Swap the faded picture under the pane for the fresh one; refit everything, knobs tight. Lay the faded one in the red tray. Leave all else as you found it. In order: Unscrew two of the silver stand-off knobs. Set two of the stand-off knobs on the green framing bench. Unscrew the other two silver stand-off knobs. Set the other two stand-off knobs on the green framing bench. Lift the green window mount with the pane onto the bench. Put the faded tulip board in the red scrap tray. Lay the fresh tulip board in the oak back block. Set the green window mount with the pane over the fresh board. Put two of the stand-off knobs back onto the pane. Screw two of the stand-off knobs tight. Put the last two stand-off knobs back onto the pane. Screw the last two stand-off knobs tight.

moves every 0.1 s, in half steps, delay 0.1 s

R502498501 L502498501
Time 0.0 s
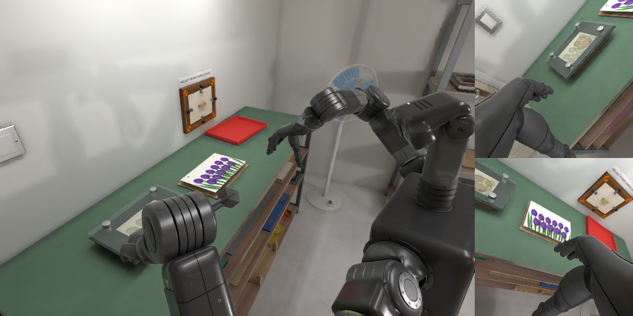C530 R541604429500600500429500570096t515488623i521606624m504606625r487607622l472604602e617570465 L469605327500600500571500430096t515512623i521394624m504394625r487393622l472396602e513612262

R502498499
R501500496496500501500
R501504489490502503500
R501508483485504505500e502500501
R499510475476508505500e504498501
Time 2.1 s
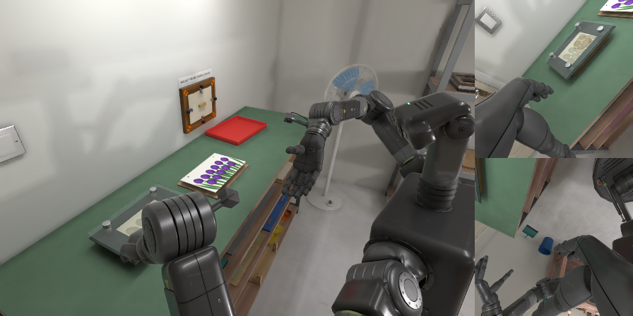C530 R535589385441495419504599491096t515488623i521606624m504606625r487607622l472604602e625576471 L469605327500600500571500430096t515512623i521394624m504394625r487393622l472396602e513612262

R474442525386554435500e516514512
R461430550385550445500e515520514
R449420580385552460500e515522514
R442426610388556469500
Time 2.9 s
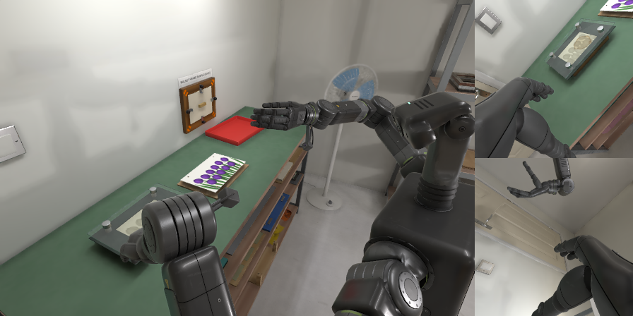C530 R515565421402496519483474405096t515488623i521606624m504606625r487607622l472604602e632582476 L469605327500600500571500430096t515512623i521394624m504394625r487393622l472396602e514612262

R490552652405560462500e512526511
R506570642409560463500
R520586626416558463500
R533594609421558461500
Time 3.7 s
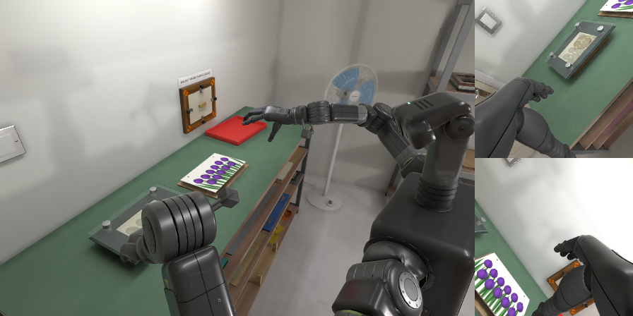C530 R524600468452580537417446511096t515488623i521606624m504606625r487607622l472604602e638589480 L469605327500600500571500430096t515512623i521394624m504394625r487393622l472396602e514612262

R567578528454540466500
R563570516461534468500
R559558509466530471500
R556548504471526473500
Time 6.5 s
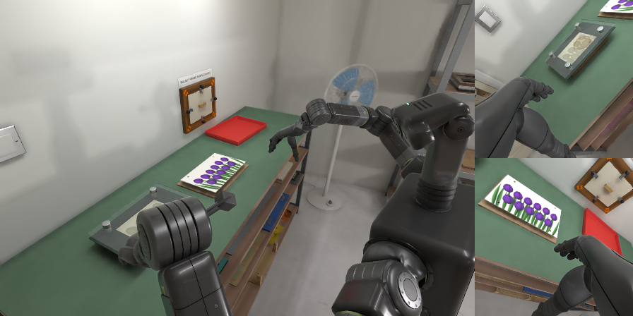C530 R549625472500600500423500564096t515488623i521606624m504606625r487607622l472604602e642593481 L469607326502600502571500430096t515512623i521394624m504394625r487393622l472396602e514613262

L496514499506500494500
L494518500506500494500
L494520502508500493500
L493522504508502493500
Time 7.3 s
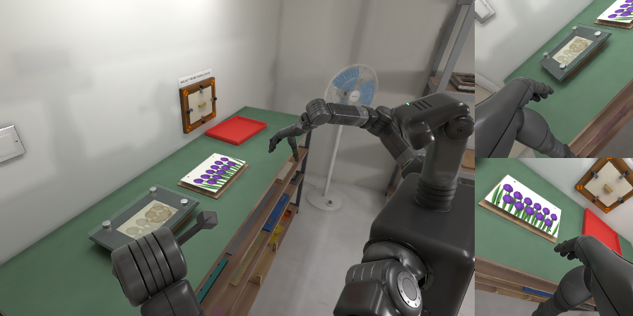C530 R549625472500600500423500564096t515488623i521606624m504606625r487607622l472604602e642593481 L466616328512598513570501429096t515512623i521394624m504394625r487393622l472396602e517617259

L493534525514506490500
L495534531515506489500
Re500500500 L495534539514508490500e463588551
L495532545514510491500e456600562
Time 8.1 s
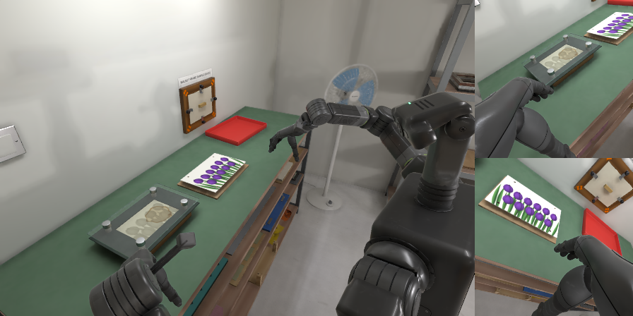C530 R549624472500600500423500563096t515488623i521606624m504606625r487607622l472604602e642593481 L464628338526593528565505424096t515512623i521394624m504394625r487393622l472396602e515628263

L513526630518528490500e452538575
L518520614515526493500e460526567
L523512595512526498500e468520558
L528508592511528503500e469514557
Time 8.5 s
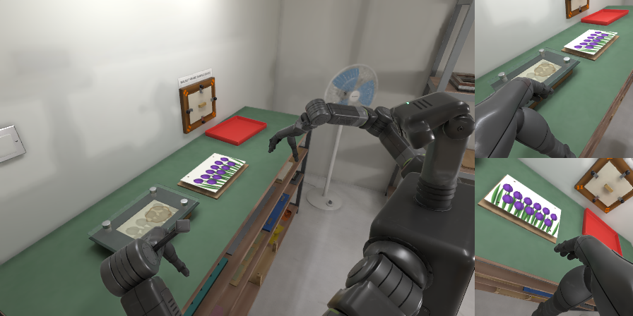C530 R549625472500600500423500564096t515488623i521606624m504606625r487607622l472604602e642593481 L466634361537587532551510415096t515512623i521394624m504394625r487393622l472396602e506636277

L535502594508530506500e468506560
L539498595505530509500e469498562
L543492593504532511500e469490564
L546488590504532513500e469484564
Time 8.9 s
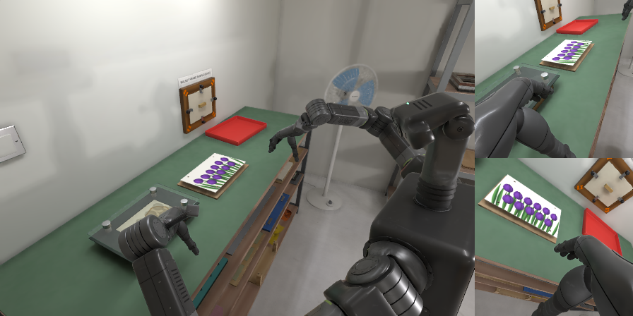C530 R549625472500600500423500564096t515488623i521606624m504606625r487607622l472604602e642593481 L472635380540588527531515406096t515512623i521394624m504394625r487393622l472396602e499637289

L547484586502532514500e471476561
L549484579501530516500e473470561
L548480573500528519500e476464560
L547482565498526520500e479462555
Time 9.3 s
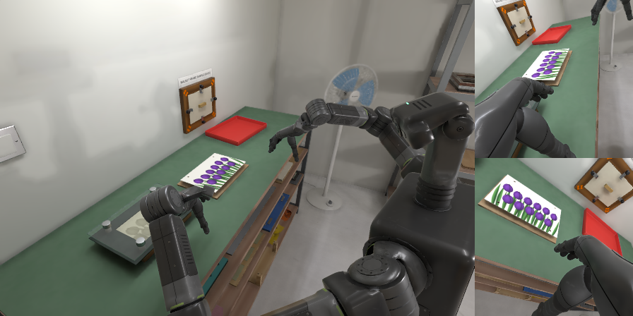C530 R549625472500600500423500564096t515488623i521606624m504606625r487607622l472604602e642593481 L481632396536591520508518402096t515512623i521394624m504394625r487393622l472396602e493633302

L543482560496526520500e481456554
L542482554496524520500e484454549
L537482547496522520500e488452543
L535484539496518520500e492456536
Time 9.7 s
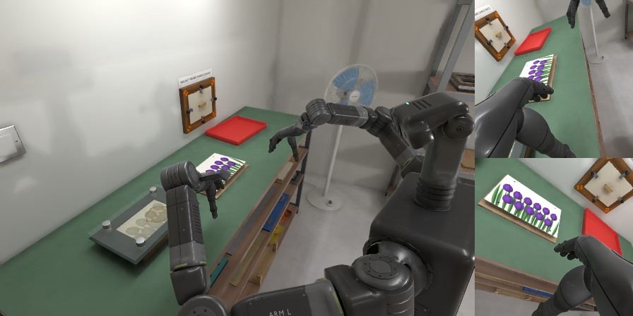C530 R549625472500600500423500564096t515488623i521606624m504606625r487607622l472604602e642593481 L489629408525596511489514402096t515512623i521394624m504394625r487393622l472396602e490624312

L531484534496518520500e494454535
L525486528495516518500e496452528
L520488525495514516500e498456528
L517488520495510516500e499462525
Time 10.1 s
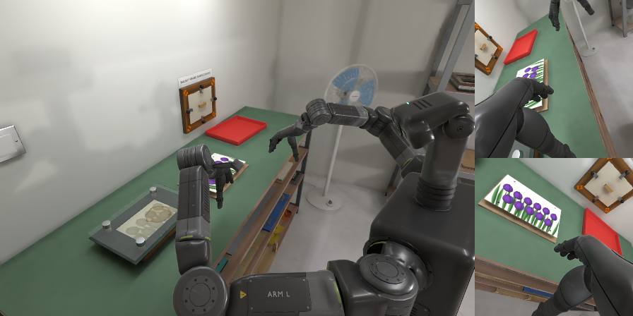C530 R549625472500600500423500564096t515488623i521606624m504606625r487607622l472604602e642593481 L494627414514599505475508403096t515512623i521394624m504394625r487393622l472396602e488615319

L515490516496510516500e500466521
L512492511496508514500e501470516
L509492508497506509500e502474512
L506492506498504507500e502480512
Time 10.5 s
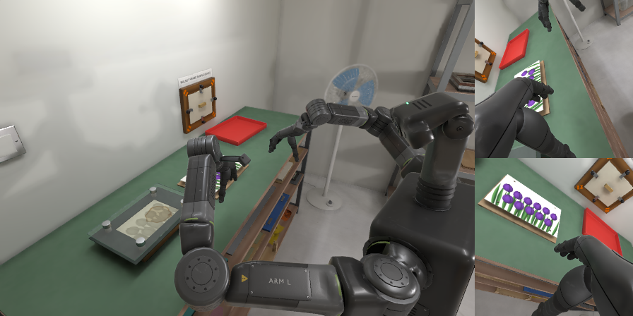C530 R549625472500600500423500564096t515488623i521606624m504606625r487607622l472604602e642593481 L496626417505600502469503405096t515512623i521394624m504394625r487393622l472396602e488608323

L506494505500504506500e501486510
L504496501499502504500
hold
hold
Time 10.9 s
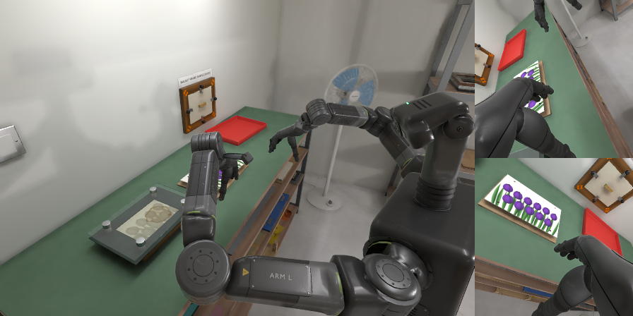C530 R549625472500600500423500564096t515488623i521606624m504606625r487607622l472604602e642593481 L496625418500600500467500406096t515512623i521394624m504394625r487393622l472396602e489605325

L502498499
hold
hold
L504496499
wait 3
B501501501
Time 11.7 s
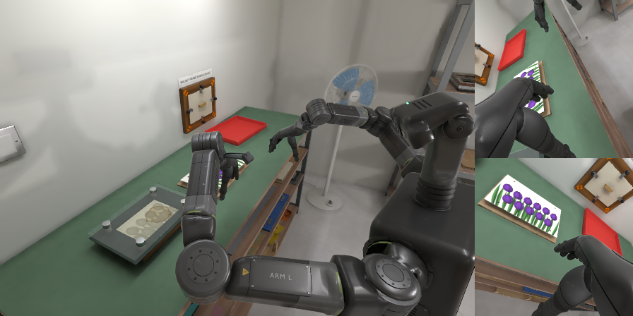C530 R549625472500600500423500564096t515488623i521606624m504606625r487607622l472604602e642593481 L497625418500600500467500406096t515512623i521394624m504394625r487393622l472396602e489605325

B506507507
B514517516
B523528525
B530537534
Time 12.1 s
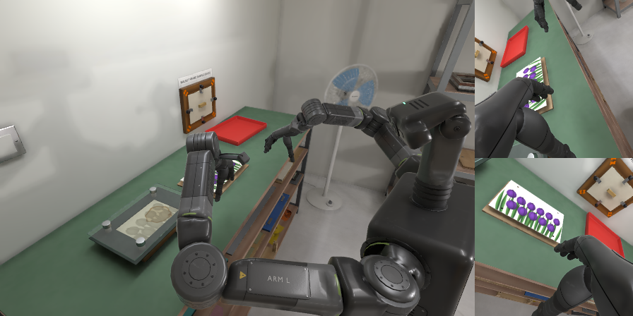C530 R544624471499600500422500562096t515488623i521606624m504606625r487607622l472604602e636593481 L493624416500600500469500405096t515512623i521394624m504394625r487393622l472396602e485605322

B535544540
B539548544
B540550545
B538548544
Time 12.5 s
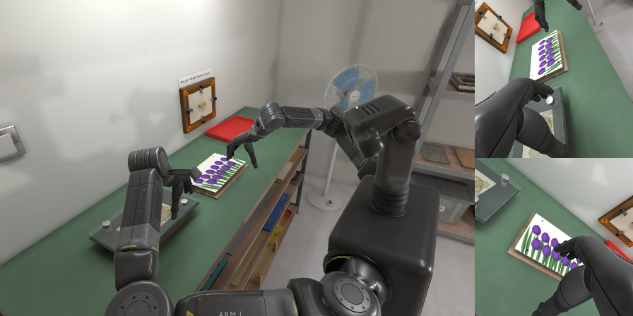C530 R502625456500600500414500551096t515488623i521606624m504606625r487607622l472604602e598593479 L458625395500600500481500402096t515512623i521394624m504394625r487393622l472396602e467605304

B535544540
B530537534
B523528526
B515519518
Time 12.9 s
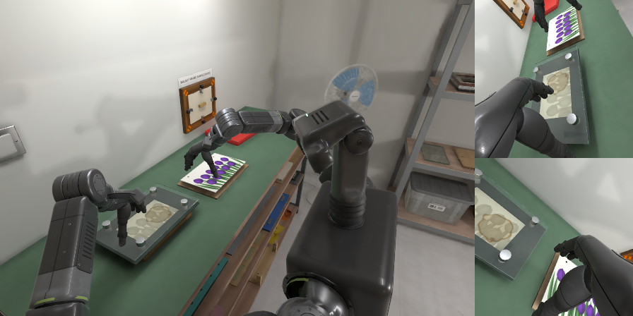C530 R469625439501600500409500541096t515488623i521606624m504606625r487607622l472604602e560593473 L432625373501600500492500400096t515512623i521394624m504394625r487393622l472396602e450605283

hold
hold
hold
hold
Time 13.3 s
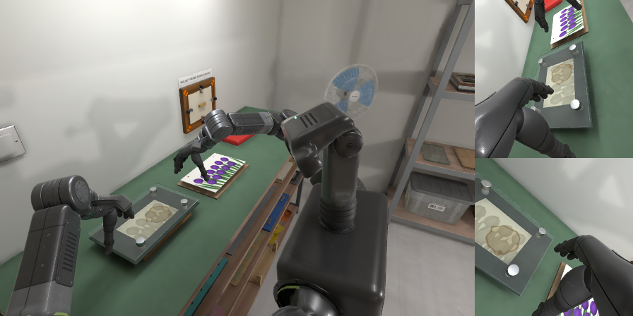C530 R464624436500600500408500540096t515488623i521606624m504606625r487607622l472604602e551593470 L429624369500600500494500400096t515512623i521394624m504394625r487393622l472396602e446604277

hold
hold
hold
hold
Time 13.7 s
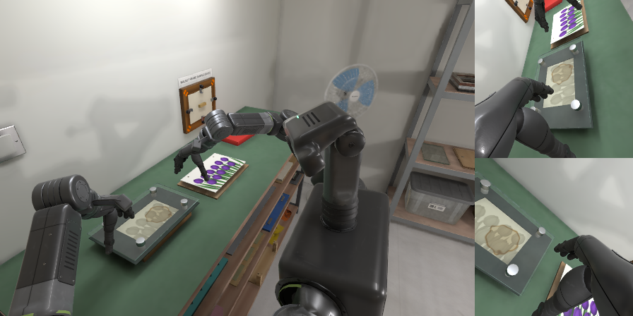C530 R463625436500600500408500540096t515488623i521606624m504606625r487607622l472604602e551593470 L428625369501600500495500400096t515512623i521394624m504394625r487393622l472396602e447605277

hold
hold
hold
E498501
E481513
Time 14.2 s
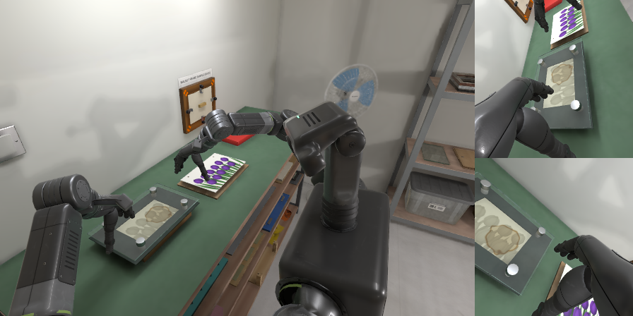C530 R464625436500600500408500540096t515488623i521606624m504606625r487607622l472604602e551593470 L428625369500600500495500400096t515512623i521394624m504394625r487393622l472396602e447605277

E452532
E421552
E405563
E411559
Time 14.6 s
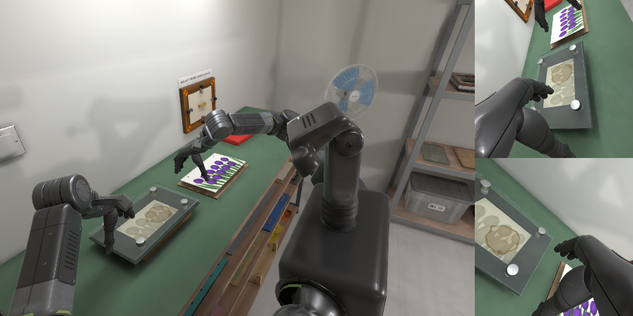C530 R464625436500600500408500540096t515488623i521606624m504606625r487607622l472604602e551593470 L428625369500600500494500400096t515512623i521394624m504394625r487393622l472396602e447605277

E437542
hold
hold
hold
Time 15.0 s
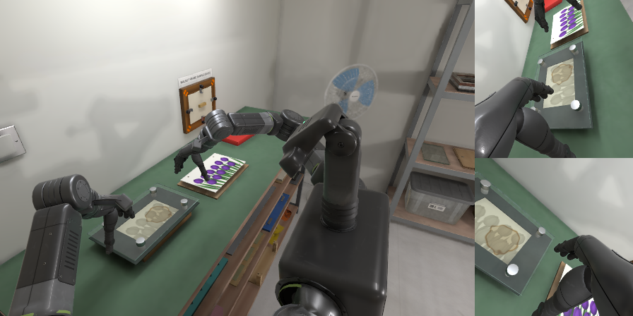C530 R464625436500600500408500540096t515488623i521606624m504606625r487607622l472604602e551593470 L428625370500600500494500400096t515512623i521394624m504394625r487393622l472396602e447605277

hold
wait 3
Li499500500m500504500
Li498500500m500524497r500516501l500505502
Li496500500m501550480r500543492l502529507
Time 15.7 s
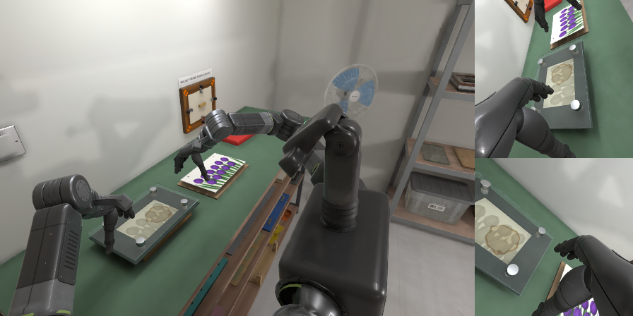C530 R464625436500600500408500540096t515488623i521606624m504606625r487607622l472604602e551593470 L428625369500600500494500400096t515512623i521394624m504395625r487393622l472396602e447605277

Li495500500m502553457r502561465l506557491
Lm502532458r503546448l507557463
Lm501511476r502519460l504530455
Lm500503492l500506469
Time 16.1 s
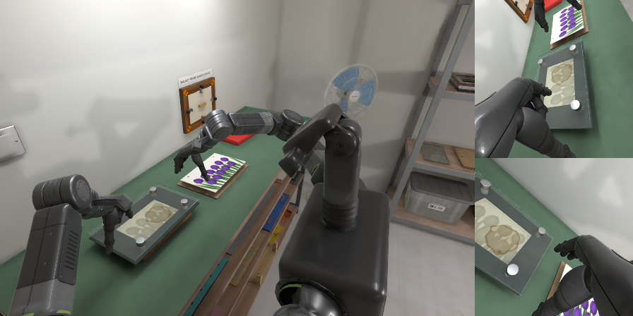C530 R464625436500600500408500540096t515488623i521606624m504606625r487607622l472604602e551593470 L428625369500600500494500400074t515512623i516395624m505452592r489452598l476445602e447605277

Lm500501495r500500496l500500491
Lr500500496l501499496
Ri499500500m500496500 Lr500499497l501500498
Ri497500500m500476497r500484501l500495502 Lr500500498
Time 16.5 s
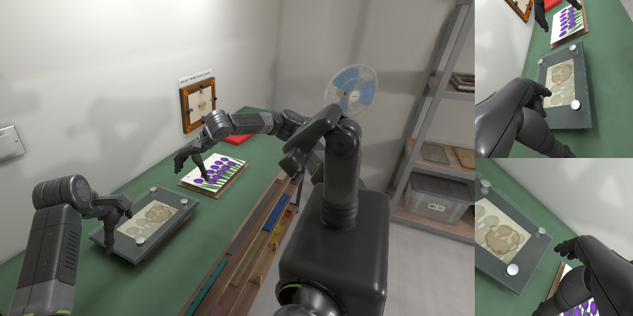C530 R464625436500600500408500540096t515488623i521606624m504606625r487607622l472604602e551593470 L428625369500600500495500400071t515512623i515396624m506457575r490460569l479462562e447605277

Ri496500500m501450480r500456492l502471507 Lr500500499l500500499
Ri496500500m502447456r502439465l506443491
Ri497500500m502468458r503455448l507443463
Rm501489476l504470455
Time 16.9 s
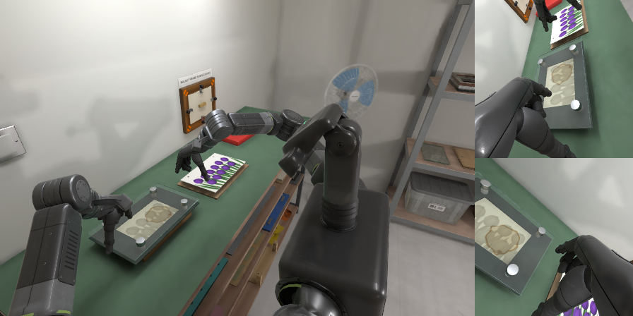C530 R464625436500600500408500540077t515488623i517605624m505554602r488558610l474569608e551593470 L428625369500600500495500400071t515512623i515396624m506457575r490460566l479461560e447605277

Rl500494469
Rm500499495l500500491
Rt500501501i500498501r500501496l501501496 Lt500498501i500502501
R501500497500506500500t500507501i500493501 L503500501500502500500t500493501i500507501
